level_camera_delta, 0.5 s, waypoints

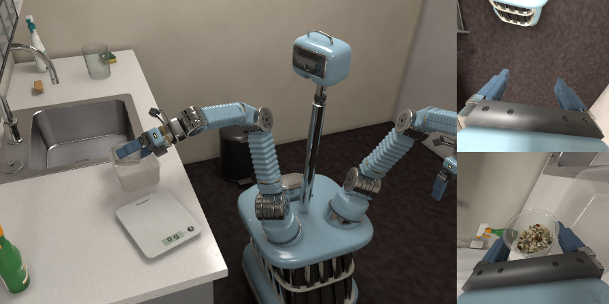R -305 675 935, -88 35 -31, 3 71 70, 88. L 672 780 894, 0 100 0, 94 0 34, 94. Camera 1711, 0 58 82, 100 0 0

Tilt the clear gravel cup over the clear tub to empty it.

R503501503498500499499 L500500500500500500500
